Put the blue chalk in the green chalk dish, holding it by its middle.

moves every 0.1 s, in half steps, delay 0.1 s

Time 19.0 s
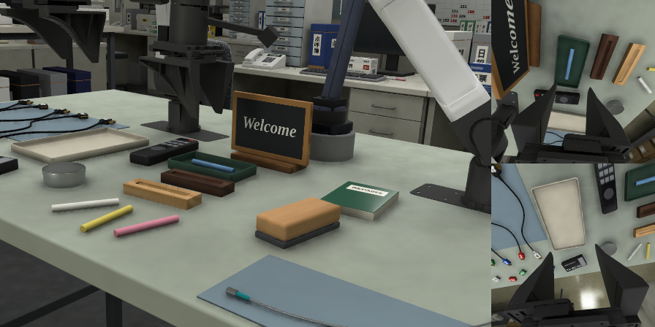C516 R434523473502600502576500435075 L489538449501600499451500413055

hold
hold
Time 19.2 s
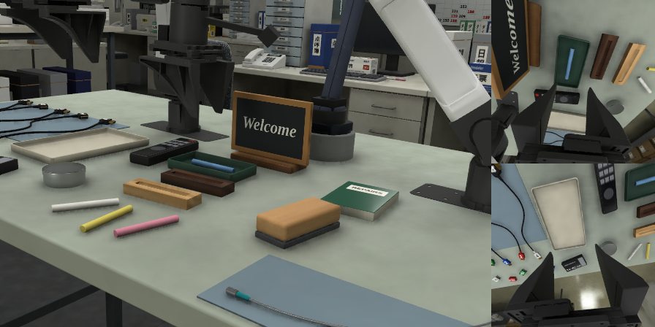C516 R434523473502600502576500435075 L489538449501600499452500413055

hold
hold
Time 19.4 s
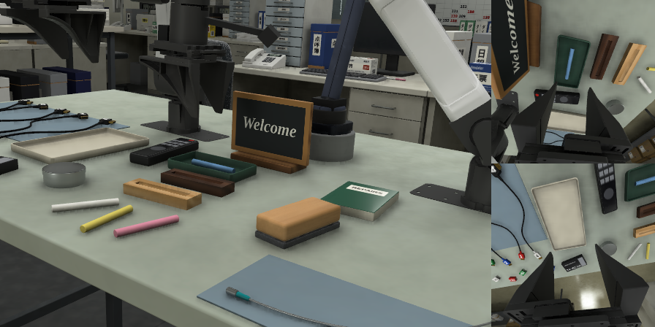C516 R434523473502600502576500435075 L489538449501600499452500413055

hold
hold
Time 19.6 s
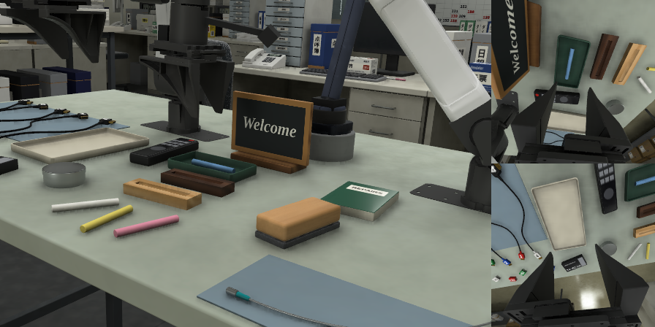C516 R434523473502600502576500435075 L489538449501600499452500413055

hold
hold
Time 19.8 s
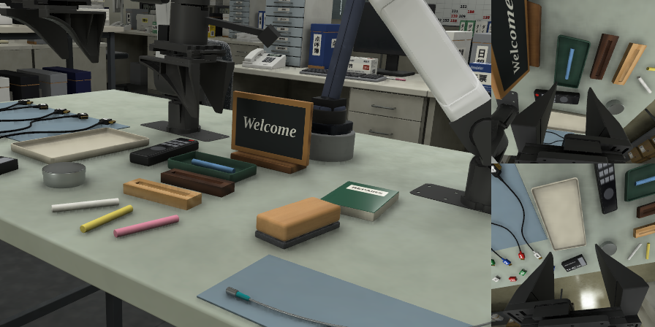C516 R434523473502600502576500435075 L489538449501600499452500413055

done
